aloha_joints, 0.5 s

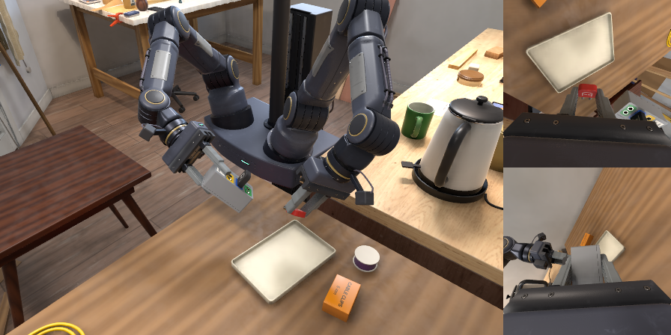R joints -34 59 8 64 51 42 143, 489 317 172, -5 92 -39, 60 -29 -75, 45. L joints 51 8 5 91 18 70 7, 384 457 119, 35 -38 -86, 79 -38 49, 31. Torso joints 463. Camera 841 798 641, -55 -59 -60, -73 68 0
[0.889, 0.142, 0.089, 1.597, 0.307, 1.214, 0.125, 0.28, -0.586, 1.021, 0.137, 1.115, 0.897, 0.730, 2.498, 0.41, 0.463]

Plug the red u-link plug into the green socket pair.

[0.899, 0.022, 0.113, 1.683, 0.398, 1.134, -0.238, 0.00, -0.542, 1.077, 0.167, 1.046, 0.929, 0.839, 2.540, 0.32, 0.463]
